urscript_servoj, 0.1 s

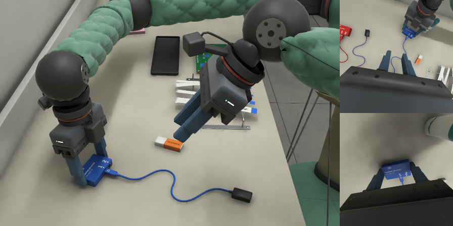R joints 86 37 -77 80 92 -96 -71, 912 -203 16, -6 13 -99, -91 -41 0, 69. L joints 91 32 -71 103 -102 76 -153, 831 -28 177, 42 -41 -81, -70 -71 0, 30. Torso joints 478. Camera 1176 315 560, -55 -59 -59, -73 68 0
servoj([1.5007, 0.6401, -1.3511, 1.4006, 1.6092, -1.6835, -1.2311]) # right
rq_move(95) # right
servoj([1.5821, 0.5534, -1.2472, 1.7926, -1.7743, 1.3215, -2.6788]) # left
rq_move(185) # left
set_torso([0.478])

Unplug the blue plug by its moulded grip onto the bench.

servoj([1.5121, 0.6372, -1.3454, 1.3983, 1.6128, -1.6989, -1.2428]) # right
rq_move(117) # right
servoj([1.5805, 0.5372, -1.2516, 1.7814, -1.7801, 1.3179, -2.6784]) # left
